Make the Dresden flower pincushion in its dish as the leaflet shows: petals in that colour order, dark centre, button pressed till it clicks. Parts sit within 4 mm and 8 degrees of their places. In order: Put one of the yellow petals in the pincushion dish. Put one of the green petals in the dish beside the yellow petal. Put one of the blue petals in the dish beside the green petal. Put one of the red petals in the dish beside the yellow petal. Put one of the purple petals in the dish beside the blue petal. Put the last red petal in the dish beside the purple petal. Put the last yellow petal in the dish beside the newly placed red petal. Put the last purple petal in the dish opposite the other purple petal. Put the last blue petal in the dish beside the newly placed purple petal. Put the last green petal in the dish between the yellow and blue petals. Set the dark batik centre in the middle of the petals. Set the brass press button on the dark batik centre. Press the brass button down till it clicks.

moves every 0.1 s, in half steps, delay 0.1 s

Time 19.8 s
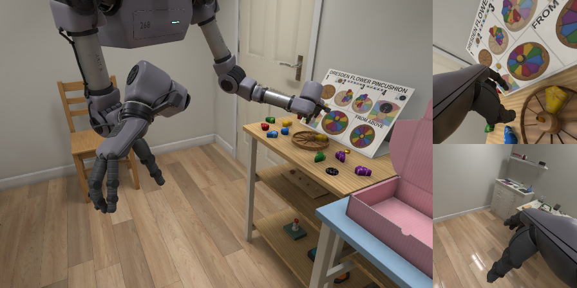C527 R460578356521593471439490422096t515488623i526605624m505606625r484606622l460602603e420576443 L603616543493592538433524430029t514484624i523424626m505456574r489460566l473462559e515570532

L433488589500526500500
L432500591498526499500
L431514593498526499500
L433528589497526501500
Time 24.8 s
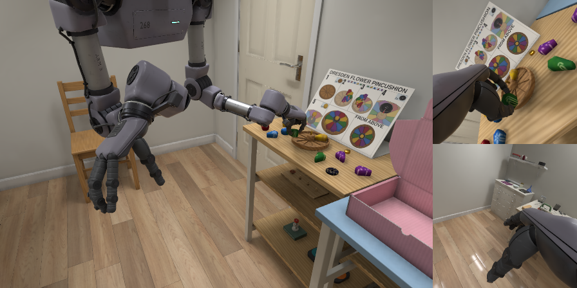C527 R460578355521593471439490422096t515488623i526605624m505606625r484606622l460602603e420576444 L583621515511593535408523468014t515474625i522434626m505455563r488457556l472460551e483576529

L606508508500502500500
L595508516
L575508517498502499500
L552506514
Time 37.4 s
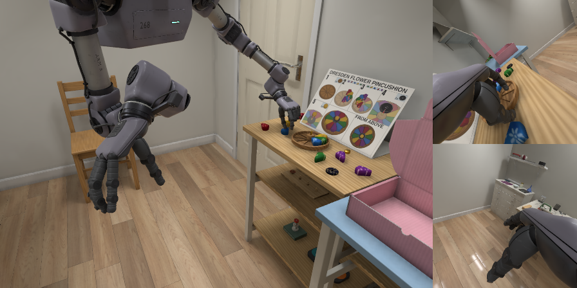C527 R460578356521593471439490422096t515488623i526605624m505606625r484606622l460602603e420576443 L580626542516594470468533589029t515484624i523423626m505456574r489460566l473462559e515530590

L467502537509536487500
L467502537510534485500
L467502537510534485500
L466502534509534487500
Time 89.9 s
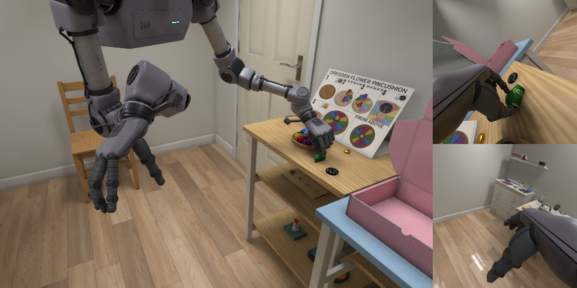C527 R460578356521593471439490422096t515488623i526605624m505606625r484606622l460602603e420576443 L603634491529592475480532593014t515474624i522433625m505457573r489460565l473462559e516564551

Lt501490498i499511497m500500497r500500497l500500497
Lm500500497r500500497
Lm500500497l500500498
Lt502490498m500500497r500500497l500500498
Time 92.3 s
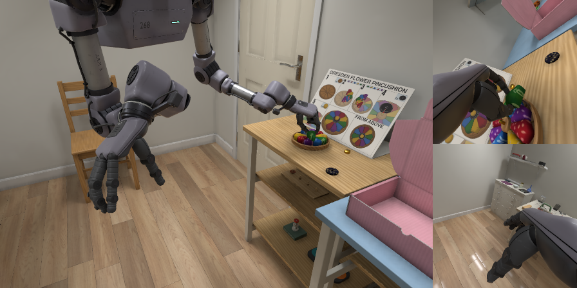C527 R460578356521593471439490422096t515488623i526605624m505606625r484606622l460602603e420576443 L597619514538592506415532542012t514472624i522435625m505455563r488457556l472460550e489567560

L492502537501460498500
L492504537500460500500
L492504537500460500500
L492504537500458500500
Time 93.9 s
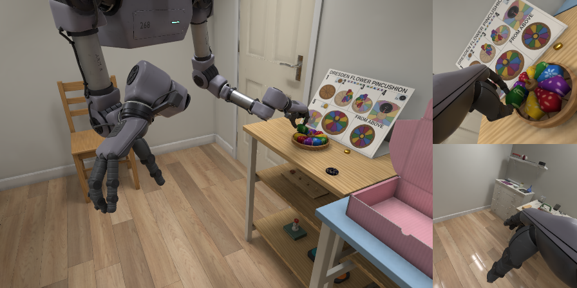C527 R460578356521593471439490422096t515488623i526605624m505606625r484606622l460602603e420576443 L592623538522592532410532470012t514472624i522435625m505455563r488457556l472460550e488570553

L499524497499498497500
L496530498
L498526499t502492498i499508498
L500518500t501497499i500503499
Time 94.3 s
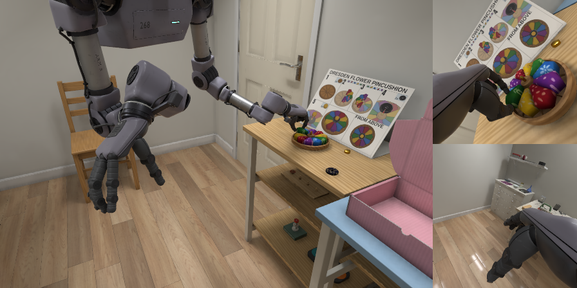C527 R460578356521593471439490422096t515488623i526605624m505606625r484606622l460602603e420576443 L591627538523592532411533469012t515472624i522435625m505455563r488457556l472460550e487571551

Lt500501500i500499500
L500502500
Lt500501500i500499500
L500496500t500503500i500498500m500501503r500501502l500501502
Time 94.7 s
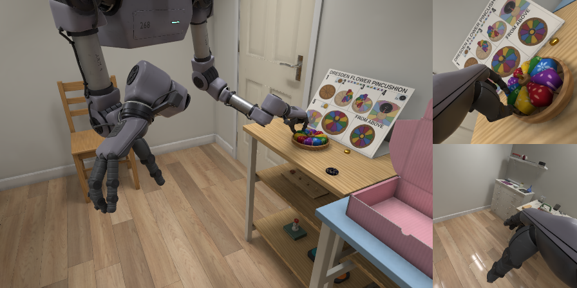C527 R460578356521593471439490422096t515488623i526605624m505606625r484606622l460602603e420576443 L591629538523592532411533469014t515473624i522434625m505455563r488457556l472460550e487571550

L498492499m500501507r500501505l501502505
L497492501i500498500m500502507r500501506l501502506
Lm500500506r500501506l500501505
Lm500500504r500501505l500500504
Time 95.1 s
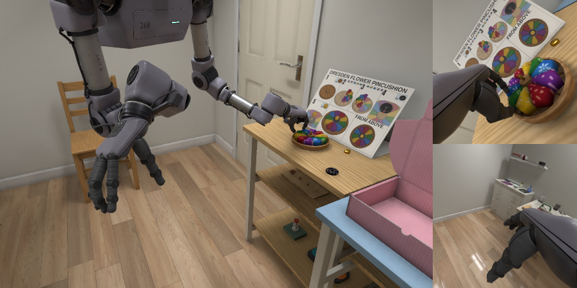C527 R460578356521593471439490422096t515488623i526605624m505606625r484606622l460602603e420576443 L591628538523592532411533469017t515476624i522432625m505457570r488459561l473462556e487571551

Lm500500503r500501504
L501498498t500503500i500497500m500500502
L501484494t501507500i501494500
L504470484500502500500t501509500i501491500
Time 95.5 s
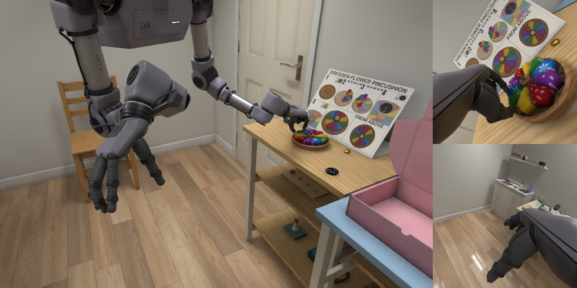C527 R460578356521593471439490422096t515488623i526605624m505606625r484606622l460602603e420576443 L591627538523592532411533469019t515477624i523429625m505457574r489460566l473462559e487571551

L508470459501514503500t500511500i501490500
L513482437503526506500i501492500
L514492426505536507500t500505500
L515496429506540505500
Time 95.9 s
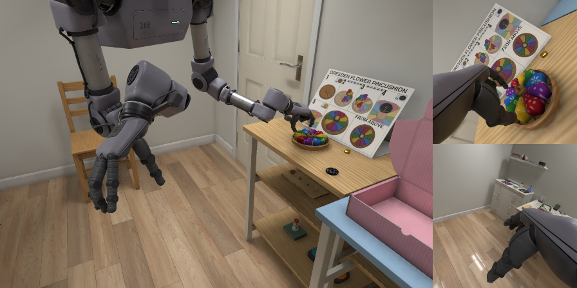C527 R460578356521593471439490422096t515488623i526605624m505606625r484606622l460602603e420576443 L593622528524592530407531481037t515489624i524418625m505456574r489460566l473462559e487572548

L513500432506540505500
L514500430505540507500
L512502430505540507500
L514502430506540505500
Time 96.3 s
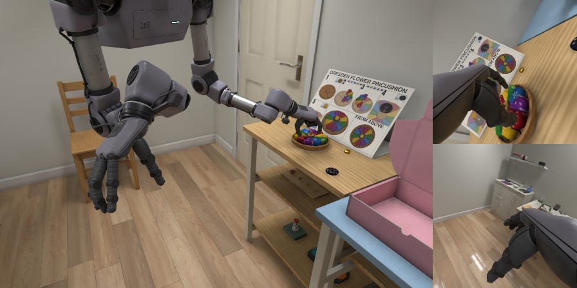C527 R460578356521593471439490422096t515488623i526605624m505606625r484606622l460602603e420576444 L596622514528592527404527509038t515490624i524417625m505456574r489460566l473462559e487574542

L514506430506540505500
L514508430506542505500
L514510430508542506500
L513512432508540506500
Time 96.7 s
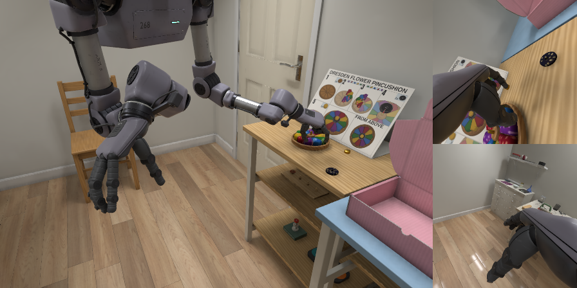C527 R460578356521593471439490422096t515488623i526605624m505606625r484606622l460602603e420576444 L598623499532592523410522537038t515490624i524417625m505456574r489460566l473462559e489575535

L513512432508540506500
L512514434507540504500
L513516432507540504500
L513518432509542505500
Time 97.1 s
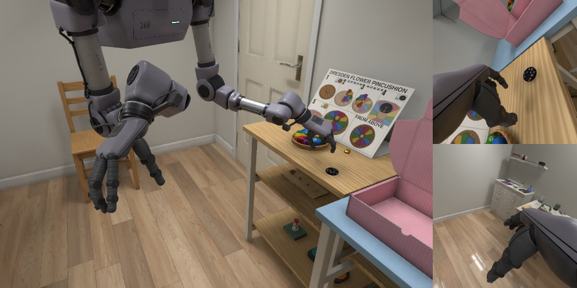C527 R460578356521593471439490422096t515488623i526605624m505606625r484606622l460602603e420576444 L601626485535592520423516562038t515490624i524417625m505456574r489460566l473462559e493576527

L513518432509540505500
L513520432509538505500
L512518439505528503500
L509516453504518502500
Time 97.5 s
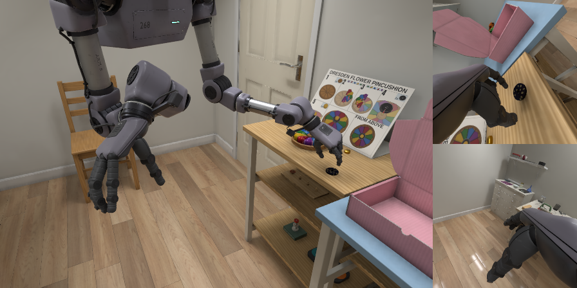C527 R460578356521593471439490422096t515488623i526605624m505606625r484606622l460602603e420576444 L604630471537592516442509581038t515490624i524417625m505456574r489460566l473462559e500575518

L504510475
L500504491
hold
L502500501
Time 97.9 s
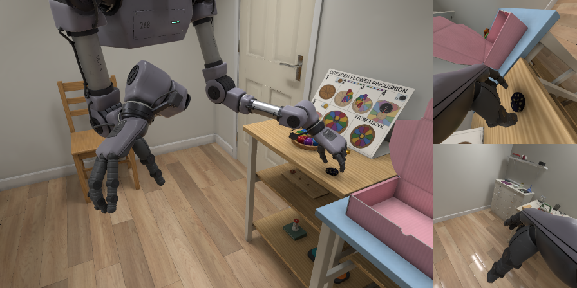C527 R460578356521593471439490422096t515488623i526605624m505606625r484606622l460602603e420576443 L605632466537592515446508584038t515490624i524417625m505456574r489460566l473462559e503574513

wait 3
L500510500
L498518499t500497500i500502500
L498524499t500494500i500506500
L498522499t500491500i499509500
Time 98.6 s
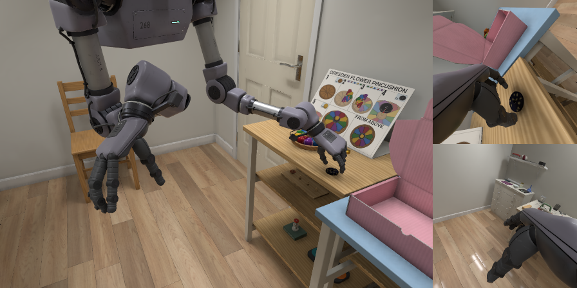C527 R460578356521593471439490422096t515488623i526605624m505606625r484606622l460602603e420576443 L605634466537592515446508584038t515490624i524417625m505456574r489460566l473462559e503574512

L500516500t500490500i499510500
Lt500491500i500504500
Lt500502500i500499500
Lt501500500i500504500m500500499r500500499
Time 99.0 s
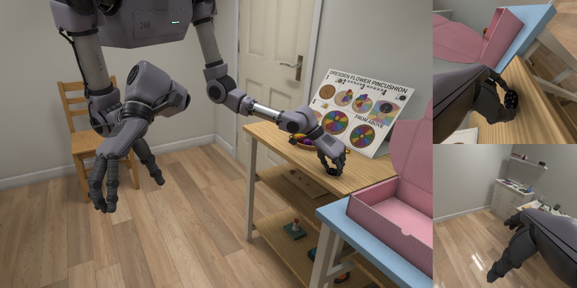C527 R460578356521593471439490422096t515488623i526605624m505606625r484606622l460602603e420576443 L605637466537592515446508584024t515480624i523426625m505456574r489460566l473462559e504574512

Lt501498500i499508499m500500497r500500497l500500497
Lt500495499
Lt500492499i499507499m500500497r500500497
Lm500500497r500500497l500500498
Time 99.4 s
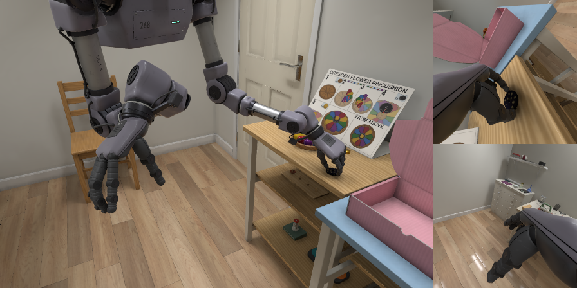C527 R460578356521593471439490422096t515488623i526605624m505606625r484606622l460602603e420576443 L605637466537592515446508584025t515482624i523428625m505456571r489460563l473462557e504574512

Lt501492499m500500497l500500498
Lt502492499m500500497r500500497l500500498
Lm500500497l500499498
L500498500
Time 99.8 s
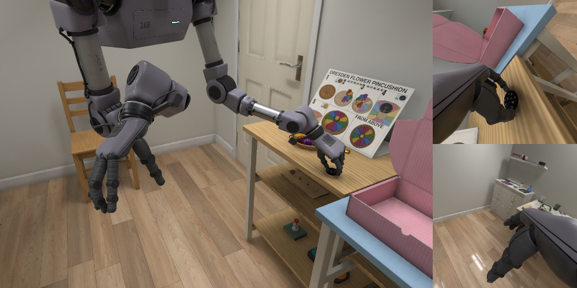C527 R460578356521593471439490422096t515488623i526605624m505606625r484606622l460602603e420576443 L605637466537592515446508584024t514481624i523428626m505456568r489460560l473462554e504574512

L501494503m500499498r500499499l500499499
L501480507
L501464516
L499448540t501493499r500499499l500499499
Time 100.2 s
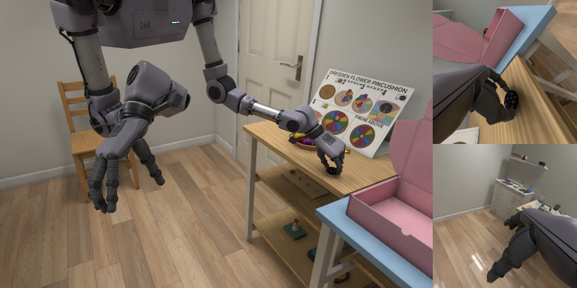C527 R460578356521593471439490422096t515488623i526605624m505606625r484606622l460602603e420576443 L605635467537592515446508584024t515481624i523428626m505455565r488459558l473461553e504574512

L497440566
L496444593
L496452606
L496468615
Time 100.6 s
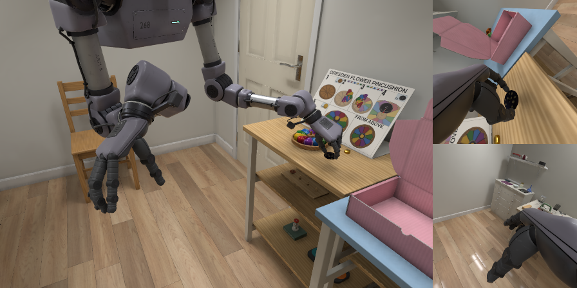C527 R460578356521593471439490422096t515488623i526605624m505606625r484606622l460602603e420576443 L604624479537592515446508584024t515481624i523428626m505455565r488458557l472460552e501575525

L496484615
L494496619
L494500619
L494504614
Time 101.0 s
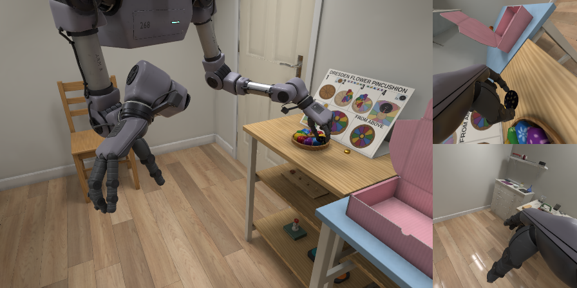C527 R460578356521593471439490422096t515488623i526605624m505606625r484606622l460602603e419576443 L603620502537592515446508584024t515481624i523428626m505455565r488458557l472460552e502569552

L496504602
L498506582
L498504560
L499504529
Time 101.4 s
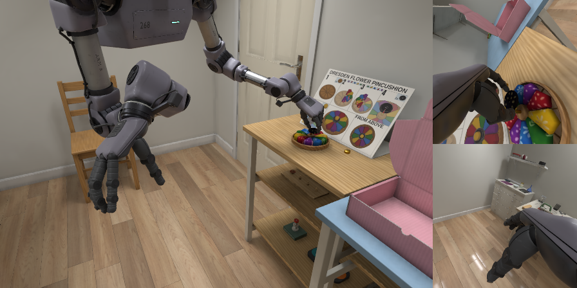C527 R460578356521593471439490422096t515488623i526605624m505606625r484606622l460602603e420576443 L603620524537592515446508584024t515481624i523428626m505455565r488458557l472460552e503557572

L499502511
hold
hold
hold
